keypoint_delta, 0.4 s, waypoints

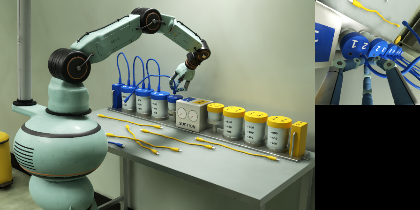R 87 495 2089, -44 80 41, -55 -60 58, 8, tips 0 -15 144, 10 3 146, -9 4 145. Base. Camera 676, 0 27 96, 100 0 0

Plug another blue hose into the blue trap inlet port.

R500516501519521479480477521t500531478i458478453m542477453
